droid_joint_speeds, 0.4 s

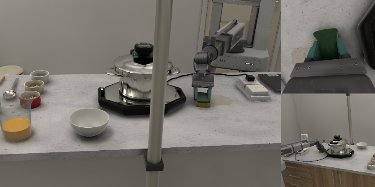R joints 13 95 89 15 -60 -29, 717 -107 28, 53 12 -84, 21 -98 0, 48. Torso joints 611. Base. Camera 2171 -43 703, -88 -21 -42, -25 97 4

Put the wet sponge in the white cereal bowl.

[0.00, 0.000, 0.000, 0.00, 0.00, 0.00, 0.50, 0.006, 0.000, 0.000, 0.000]
